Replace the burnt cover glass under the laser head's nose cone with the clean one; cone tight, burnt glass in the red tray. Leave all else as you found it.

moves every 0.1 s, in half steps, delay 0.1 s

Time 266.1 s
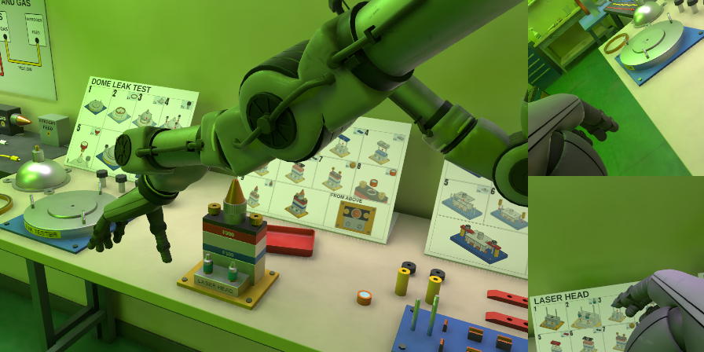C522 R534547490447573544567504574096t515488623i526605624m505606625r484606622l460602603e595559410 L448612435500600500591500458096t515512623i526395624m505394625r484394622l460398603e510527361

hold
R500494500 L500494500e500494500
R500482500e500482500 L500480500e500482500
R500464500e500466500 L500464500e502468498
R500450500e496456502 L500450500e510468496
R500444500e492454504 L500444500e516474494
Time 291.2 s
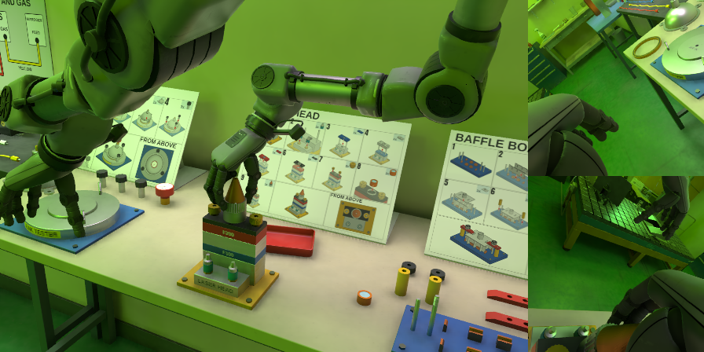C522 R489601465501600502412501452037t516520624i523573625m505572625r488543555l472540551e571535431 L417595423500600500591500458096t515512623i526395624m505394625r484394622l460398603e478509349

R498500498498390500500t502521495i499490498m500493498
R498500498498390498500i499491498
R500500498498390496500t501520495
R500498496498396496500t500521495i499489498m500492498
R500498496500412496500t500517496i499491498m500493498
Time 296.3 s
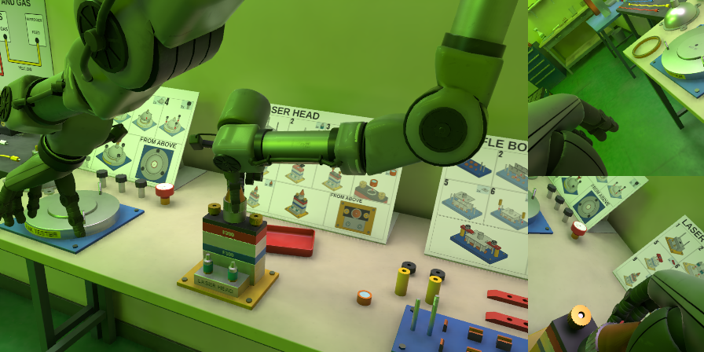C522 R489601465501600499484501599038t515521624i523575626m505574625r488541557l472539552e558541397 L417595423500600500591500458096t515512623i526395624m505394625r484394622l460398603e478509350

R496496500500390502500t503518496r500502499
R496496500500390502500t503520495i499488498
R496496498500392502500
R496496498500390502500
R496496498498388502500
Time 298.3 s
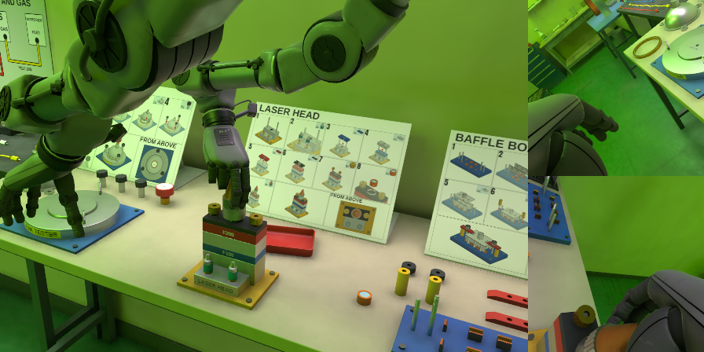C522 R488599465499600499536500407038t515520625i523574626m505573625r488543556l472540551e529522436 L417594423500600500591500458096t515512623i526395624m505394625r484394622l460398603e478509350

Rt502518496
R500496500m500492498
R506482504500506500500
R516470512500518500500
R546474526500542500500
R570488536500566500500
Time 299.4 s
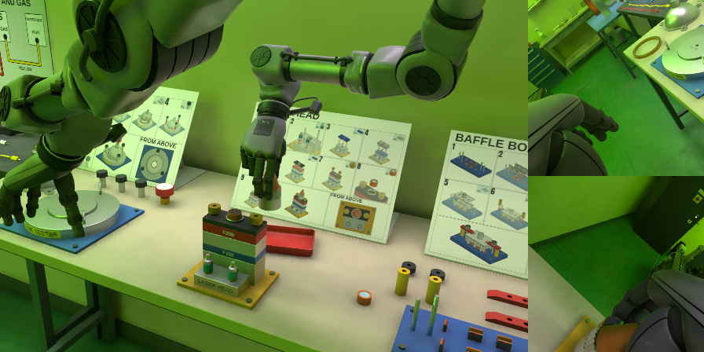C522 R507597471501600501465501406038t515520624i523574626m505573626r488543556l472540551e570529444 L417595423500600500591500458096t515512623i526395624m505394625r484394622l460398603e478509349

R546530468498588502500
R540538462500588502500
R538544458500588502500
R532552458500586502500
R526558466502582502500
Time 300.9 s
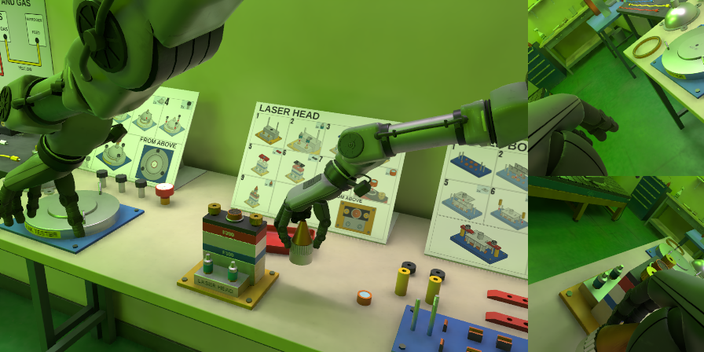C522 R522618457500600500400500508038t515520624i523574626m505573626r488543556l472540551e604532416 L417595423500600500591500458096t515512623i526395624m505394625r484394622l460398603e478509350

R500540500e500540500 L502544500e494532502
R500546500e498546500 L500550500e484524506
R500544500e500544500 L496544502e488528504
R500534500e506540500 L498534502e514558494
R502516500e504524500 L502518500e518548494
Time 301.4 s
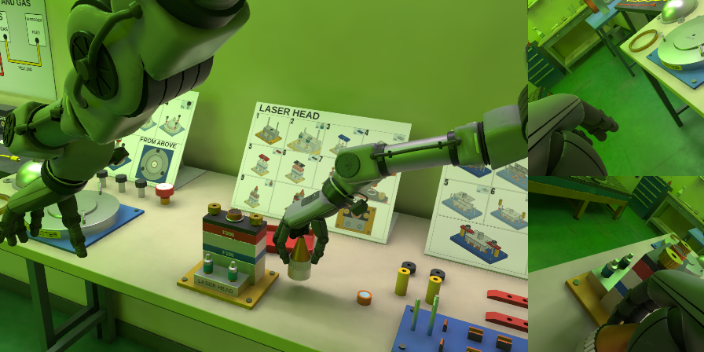C522 R522629457500600500400500508038t515520624i523574626m505573626r488543556l472540551e604541416 L417605423500600500591500458096t515512623i526395624m505394625r484394622l460398603e476516350

Le510520496
hold
hold
L500502500
R500500500
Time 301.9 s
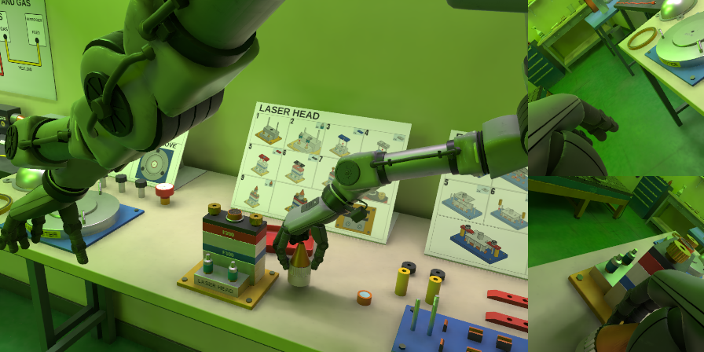C522 R522631457500600500400500508038t515520624i523574626m505573626r488543556l472540551e604544416 L417607423500600500591500458096t515512623i526395624m505394625r484394622l460398603e478522349

R498508500
R500518500
R500520500
R500514500
R500506500 L500500500
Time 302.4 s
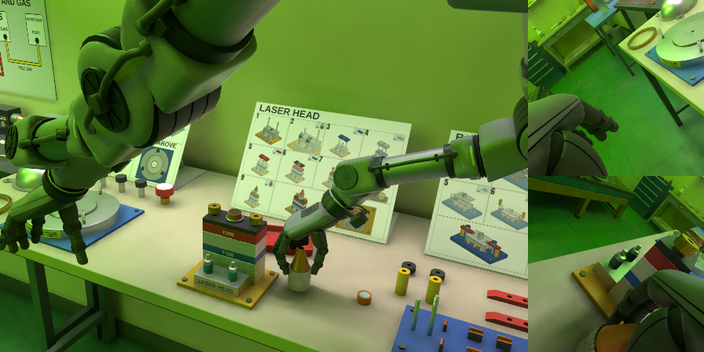C522 R522634457500600500400500508038t515520624i523574626m505573626r488543556l472540551e602545415 L417607423500600500591500458096t515512623i526395624m505394625r484394622l460398603e478521350

R500504500t502515497i500492499m500494498
Rt501506499i500497499m500497499
R500502502t500499500i500501500m500501500
hold
Ri500501500m500501500
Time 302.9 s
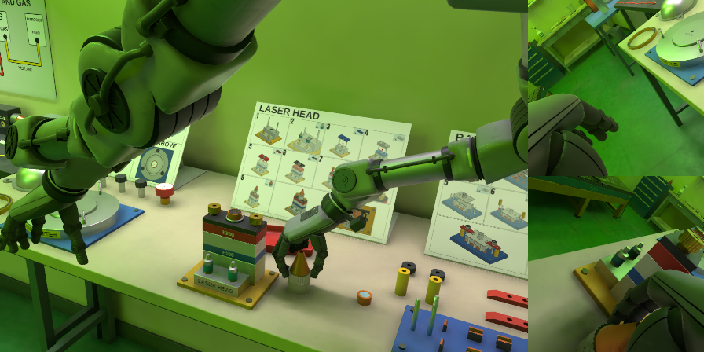C522 R522635457500600500400500508040t516519625i523575625m505573625r488543556l472540551e602545415 L417607423500600500591500458096t515512623i526395624m505394625r484394622l460398603e478521350

R500500500t499500500i500501500m500501500
Rt500498500i500502500m500503500
Rt500494500i500505500m500506500r500499502l500499502
Rt500492500i501508500m500508500r500498506l500499504
Ri501505500r500497507l501498505
Rt500497500r500498506l500499505
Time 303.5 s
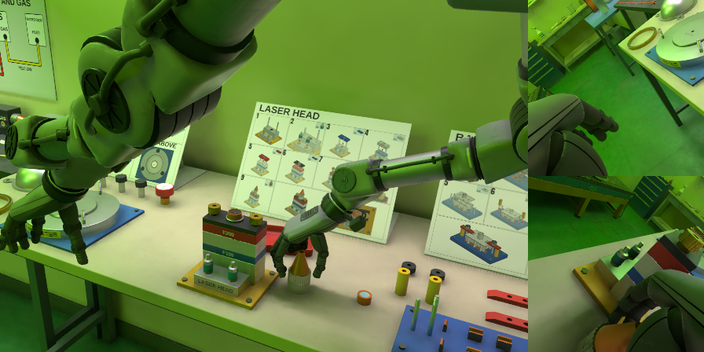C522 R522635457500600500400500508055t515512625i524582626m505581626r488541560l473539554e602545415 L417607423500600500591500458096t515512623i526395624m505394625r484394622l460398603e478521350

Rr500499504l500499504
Rr500500503l500500503
hold
hold
R500488500
R500470500
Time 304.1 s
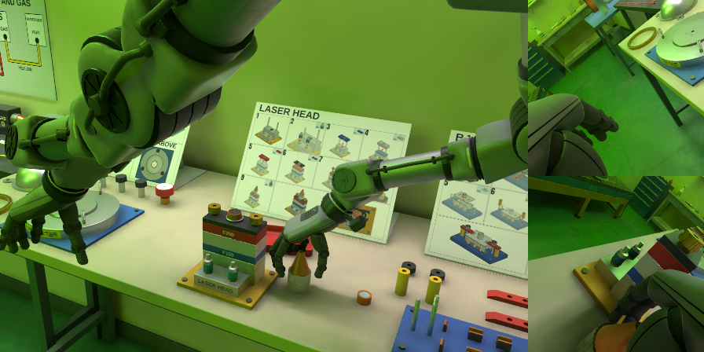C522 R522635457500600500400500508058t515510625i524583626m505583626r489540566l473538559e602545415 L417607423500600500591500458096t515512623i526395624m505394625r484394622l460398603e478521350

R500446500
R502430500
R500430500
R500440500
R500466498
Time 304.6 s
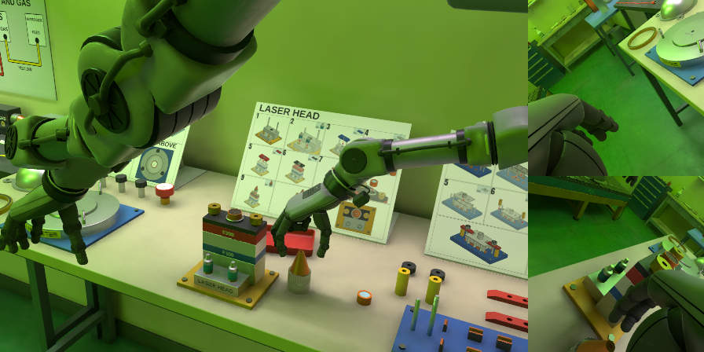C522 R523622457500600501400500508058t515510625i524583626m505583626r489540566l473538559e609541417 L417607423500600500591500458096t515512623i526395624m505394625r484394622l460398603e478521350

R500486500
hold
hold
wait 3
R502502502
hold
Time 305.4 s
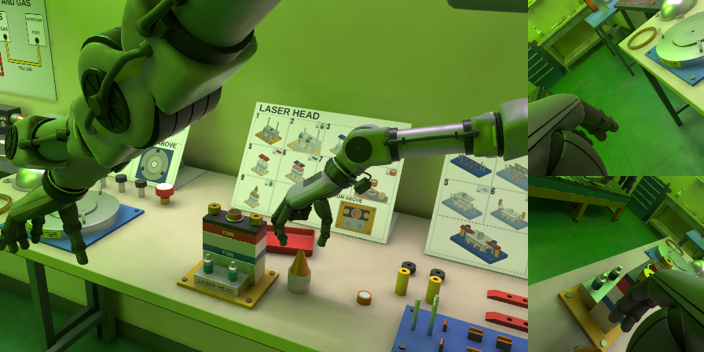C522 R522617457500600500400500508058t515510625i524583626m505583626r489540566l473538559e612539419 L417607423500600500591500458096t515512623i526395624m505394625r484394622l460398603e478521350

hold
hold
Ri500501500
Rt500496501i501505501m500491496
Rt500489501i501513501m500476485
Rt500483499i501514500m500464464
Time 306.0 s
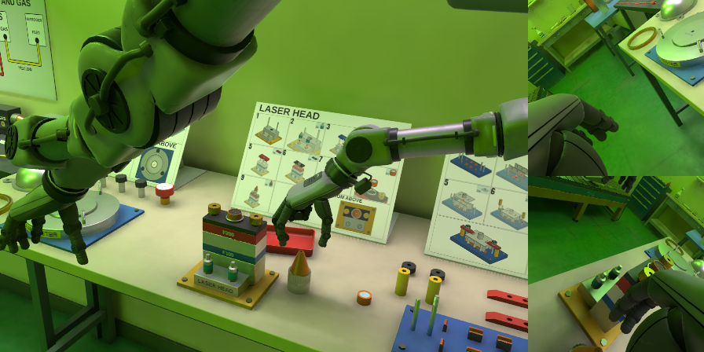C522 R523617458500600500400500508060t515507625i524587626m505576623r489540566l473538559e612539419 L417607423500600500591500458096t515512623i526395624m505394625r484394622l460398603e478521350

Rt500483498i501515498m500473458
Rm500488472
Rm500497489
Rm500499494
Rm500500495
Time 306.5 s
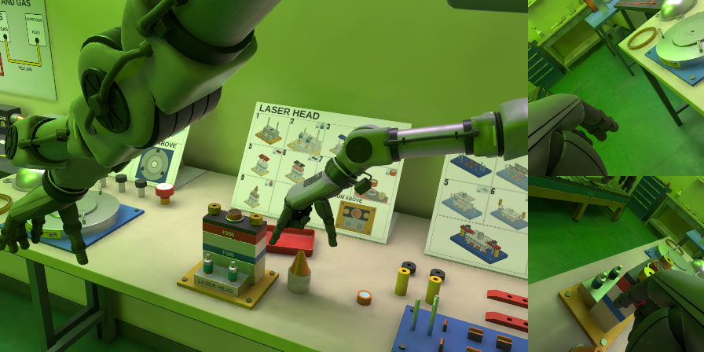C522 R523617458500600500400500508071t515488623i526605625m505543579r489540566l473538559e612539419 L417607423500600500591500458096t515512623i526395624m505394625r484394622l460398603e478521350

hold
hold
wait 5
R498482500496512500500t500509502i499497501
R496464500492528500500t500513502i499493501
R494444502488550500500t500514501i499490501
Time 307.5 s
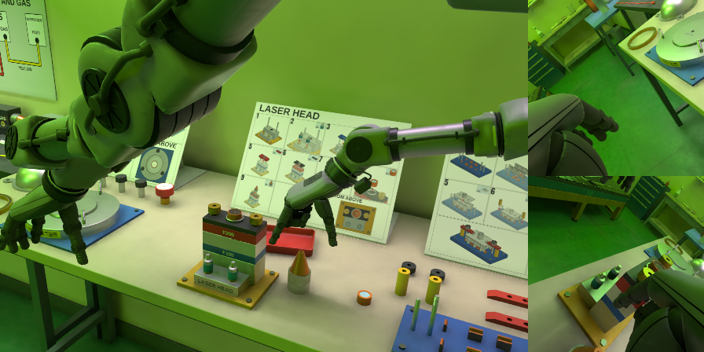C522 R522616458500600499401500511069t515490623i526604625m505543574r489540566l473538559e612539419 L417607423500600500591500458096t515512623i526395624m505394625r484394622l460398603e478521350

R490434504484570502500t500512500i499490500
R482432508480582506500t500510500i499491500
R472440510480584510500t500510500i499491500
R462450512482586512500i499490500
R456462512486584512500i499490500
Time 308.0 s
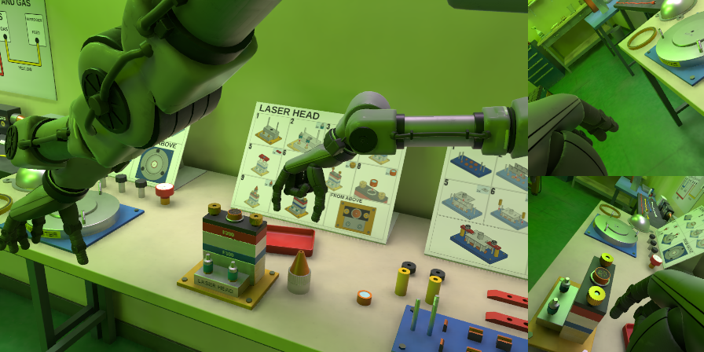C522 R520602458494599487420503560043t515509625i524589626m505543574r489540566l473538559e613540414 L417607423500600500591500458096t515512623i526395624m505394625r484394622l460398603e478521350

R448476512488584516500t500502500i499490500
R440488512490586518500i500496500
R438502512492584518500t500501500i500497500
R434512512496580518500t500503500
R442518510498564514500t500501500i500496500
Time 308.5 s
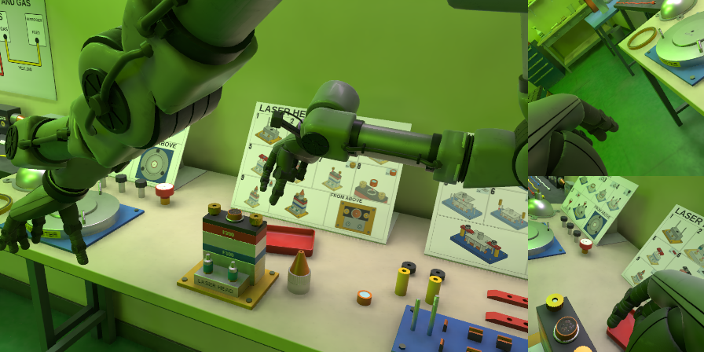C522 R504595462467594491490506599030t515515625i523576626m505543574r489540566l473538559e592550397 L417607423500600500591500458096t515512623i526395624m505394625r484394622l460398603e478521350

R456516506500546510500t500507499i499491498m500500498r500500499l500500499
R474510504500526506500t500502500i500501500m500500501r500500501l500500501
Ri500504500m500500501l500500501
R500502500r500500501
Rt500499500
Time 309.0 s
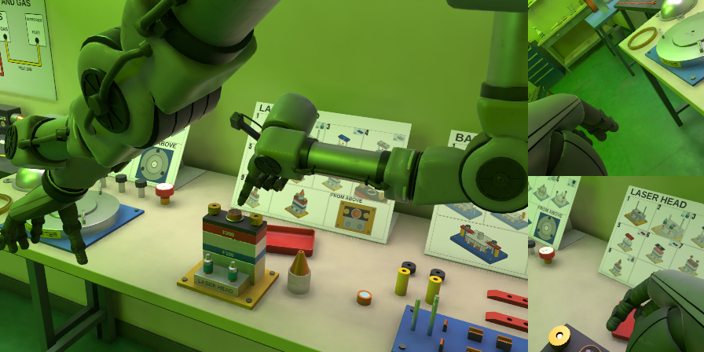C522 R495598464458591503525508597024t515519624i523572625m505543574r489540566l473538559e576553392 L417607423500600500591500458096t515512623i526395624m505394625r484394622l460398603e478521350

R498502500
R494514502
R488526502
R482536502
R480540500t500502500i500499500
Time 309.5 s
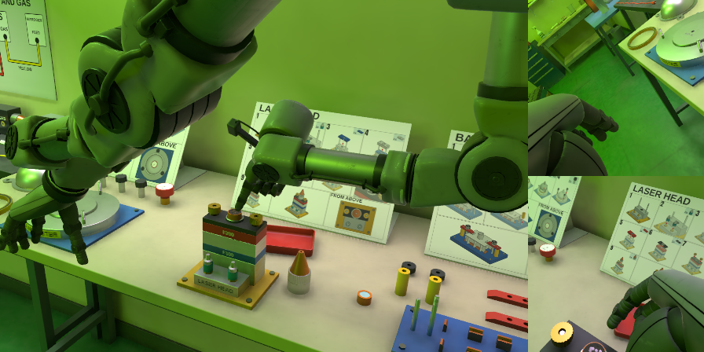C522 R494600464458591503524508597027t515518624i523575625m505543574r489540567l473538560e575553392 L417607423500600500591500458096t515512623i526395624m505394625r484394622l460398603e478521350

R484536500t500505500i500495500
R490526500t500505500
Rt500505500i500495500
R498504500t500504500i500495500
Rt500504500i500496500
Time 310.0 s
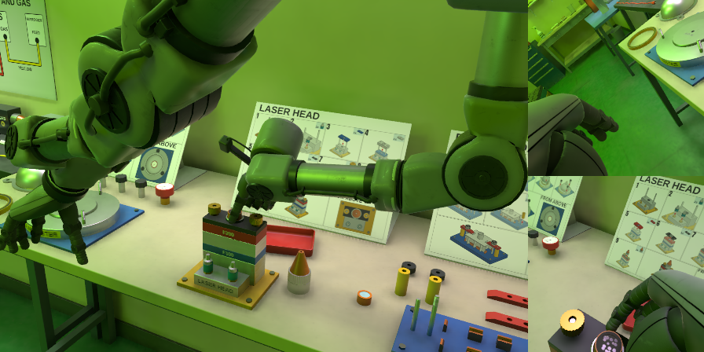C522 R490608464458591503524508597018t515524624i522569625m505543574r489540567l473538560e571553393 L417607423500600500591500458096t515512623i526395624m505394625r484394622l460398603e478521350

Rt500504500i500495500
Rt500504500i500495500
Rt500501500i500499500
R500498500500502500500t501506498i500493498m500500499r500500499l500500499
R502486500t501513497i499487496m500500497r500500497l500500497
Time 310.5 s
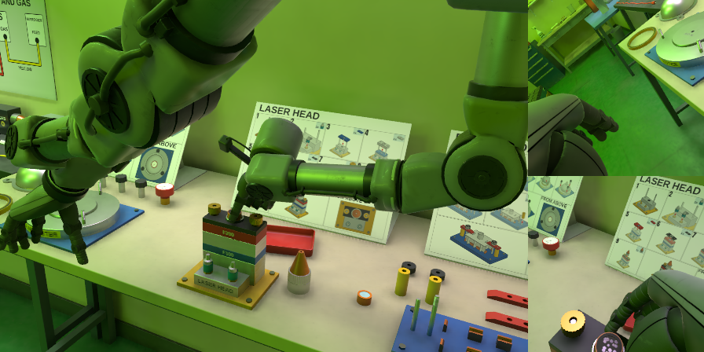C522 R490608465458591503524508597013t515527625i522566626m505543574r489540567l473538560e571553393 L417607423500600500591500458096t515512623i526395624m505394625r484394622l460398603e478521350

R504474504t502517495i499483494
R516476526500502500500t501511497i499489496m500500497r500500497l500500497
R530492550500504500500t502506498i500494498m500500497r500500497l500500498
R542516570500508500500m500500497r500500497l500500498
R546538574500510500500m500500497r500500497l500500498
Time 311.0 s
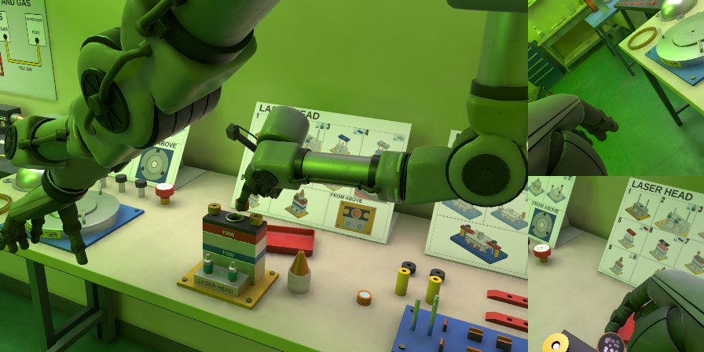C522 R494604471458591504527508596011t514528624i522565625m505544570r489540562l473538556e574553397 L417607423500600500591500458096t515512623i526395624m505394625r484394622l460398603e478521350

R546552572500510500500t502507499m500500497r500500497l500501498
R546558572502510500500t502509499i500492498m500500497l500501498
R544560568502512500500t502510498i499490497m500500497r500501498l500501498
R542562564500512500500t502512497i499488497m500500497r500501498l500501498
R538564562500510500500t502514496i499487496m500501498
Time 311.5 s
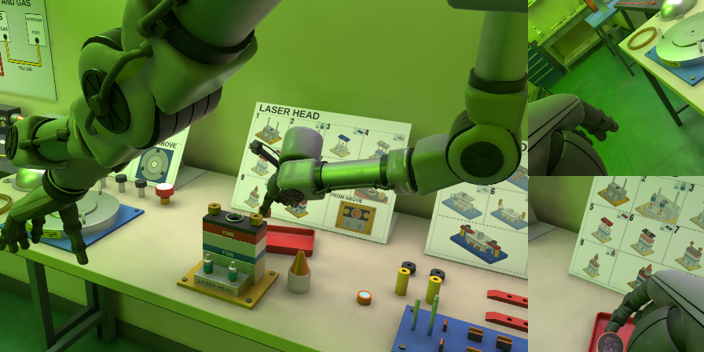C522 R506619490458591509536508593011t515528624i522565625m505544565r488541558l473539552e579552413 L417607423500600500591500458096t515512623i526395624m505394625r484394622l460398603e478521350

R536564558500508498500t502515495i499485495r500501499l500501499
R524552538t503516495m500501499
R516542522500504500500t503515496i499484495r500502499
R508524508
hold
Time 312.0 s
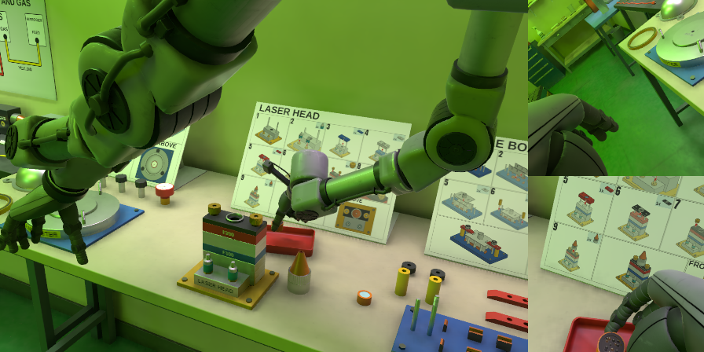C522 R513632501459591510541508591011t514529624i522565625m505545563r488543556l472540551e574550422 L417607423500600500591500458096t515512623i526395624m505394625r484394622l460398603e478521350

Rt503510498i499490497
R500500500t503506499i500494498
R500504500
R500518500m500500501
R500532500t501507498r500499501
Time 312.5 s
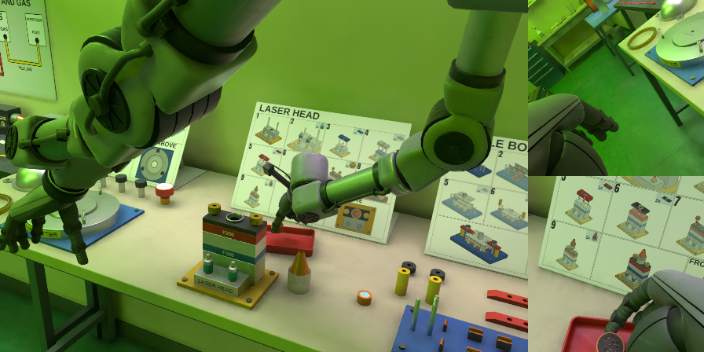C522 R513633501459591511541508591012t516527624i522565625m505545563r488543556l472540551e573550422 L417607423500600500591500458096t515512623i526395624m505394625r484394622l460398603e478521350

R498536500
R498530500t500505499i499495499
R500518500t501502500i500498500r500501499
Rt501500500i500501500
Rt501499500
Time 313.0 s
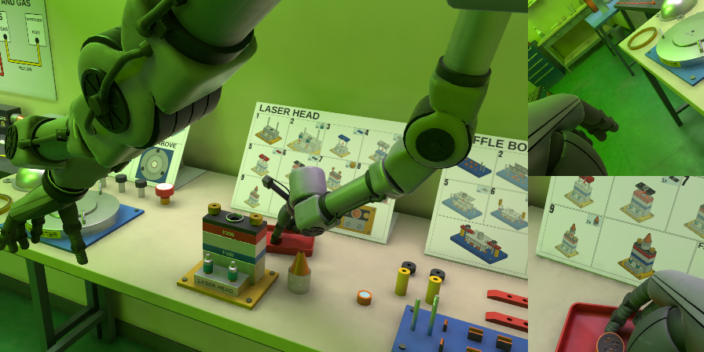C522 R512640501459591511541508591013t515527624i522566626m505545564r488543556l472540551e567550423 L417607423500600500591500458096t515512623i526395624m505394625r484394622l460398603e478521350

Rt500499500i500501500
Rt500499500
Rt500497500i500503500
Rt500493500i501506500m500499503r500498503l500499502
Rt500493500i501507500m500499506r500499505l501498505
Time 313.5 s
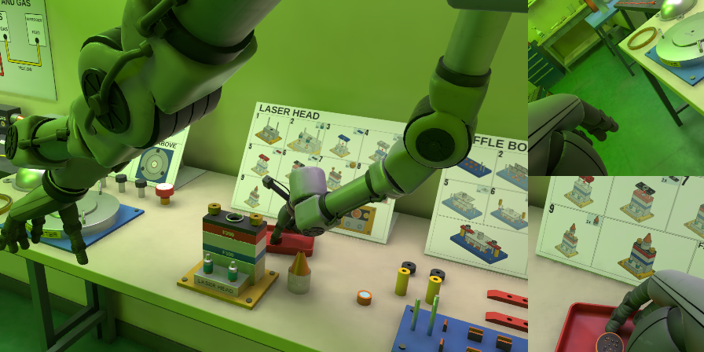C522 R512640501459591511541508591018t516524624i522569626m505545564r488543556l472540551e567550424 L417607423500600500591500458096t515512623i526395624m505394625r484394622l460398603e478521350

Rm500500506r500499505l501498506
Rm500500506r500499506l500499505
Rm500499505l500500503
Rr500499504l500500502
Rr500499502
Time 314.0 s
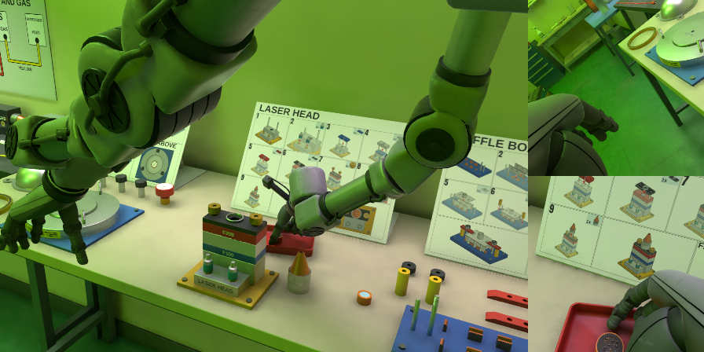C522 R512640501459591511541508591026t516518624i523575626m505543573r489541564l473538558e567550424 L417607423500600500591500458096t515512623i526395624m505394625r484394622l460398603e478521350

hold
hold
R500484500
R500464500500496500500
R504444500500474500500
R506432500500446500500
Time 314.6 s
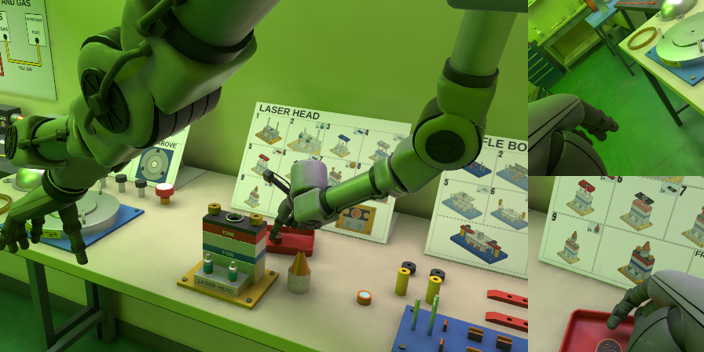C522 R512636501459591510539508592026t516518624i523575626m505543574r489540566l473538559e570550423 L417607423500600500591500458096t515512623i526395624m505394625r484394622l460398603e478521350

R510424496500424502500
R512428490500416502500
R516436480500412502500
R518448472500410502500
R520460468498412502500t499500500
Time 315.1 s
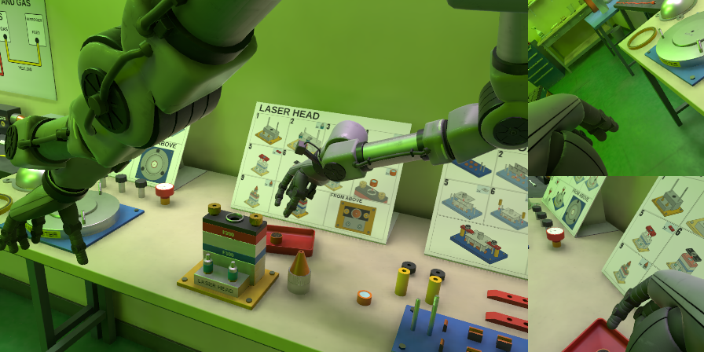C522 R515619498461591484479508597026t516518624i523575626m505543574r489540566l473538559e595543430 L417607423500600500591500458096t515512623i526395624m505394625r484394622l460398603e478521350

R522470464498414502500
R524480462498414502500
R524488460498416500500
R522492458496414500500
R524498456496410500500
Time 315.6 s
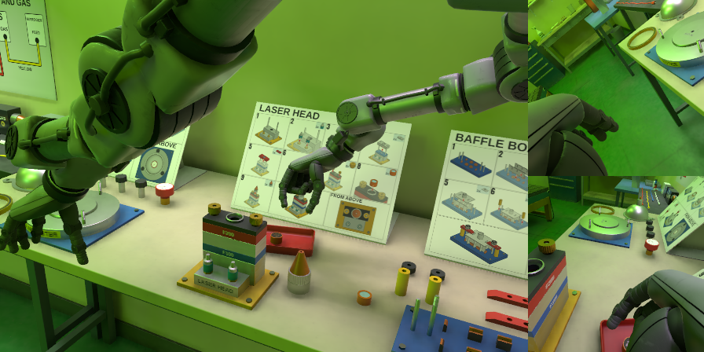C522 R522613486485590460414508550026t515518624i523575626m505543574r489540566l473538559e606529447 L417607423500600500591500458096t515512623i526395624m505394625r484394622l460398603e478521350

R522502458496408502500
R522506456496410500500
R522510454496410498500
R524514454496410498500
R522516454498412498500
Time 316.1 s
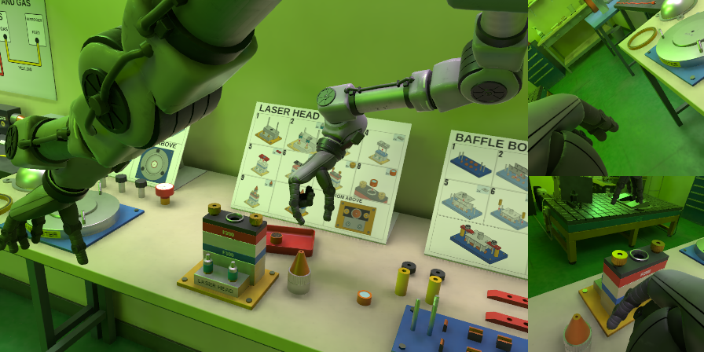C522 R529614475516590459402508479026t515518624i523575626m505543574r489540566l473538559e594532451 L417607423500600500591500458096t515512623i526395624m505394625r484394622l460398603e478521350

R524518452498410496500
R524522450498410496500
R524524448498408496500
R526524446500410496500
R528526446502412494500
